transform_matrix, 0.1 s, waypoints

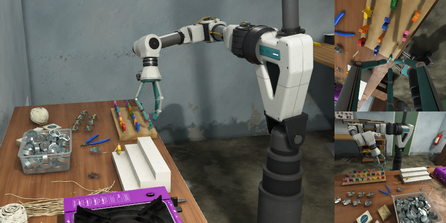R 375 -367 78, 8 33 -94, -98 18 -2, 25, tips 0 -19 199, 16 9 200, -16 9 200. Base. Camera 894 1190 647, -33 -89 -31, -94 35 0
matrix: -0.161 -0.984 0.083 0.375 -0.926 0.179 0.332 -0.367 -0.342 -0.023 -0.940 0.078; gripper: 0.025; thumb: 0.000 -0.019 0.199; index: 0.016 0.009 0.200; middle: -0.016 0.009 0.200
base: 0.000 0.000 0.000

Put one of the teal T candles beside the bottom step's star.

matrix: -0.172 -0.981 0.086 0.375 -0.924 0.191 0.332 -0.366 -0.342 -0.022 -0.940 0.061; gripper: 0.016; thumb: 0.000 -0.014 0.199; index: 0.012 0.006 0.200; middle: -0.011 0.006 0.200
base: 0.000 0.001 0.000
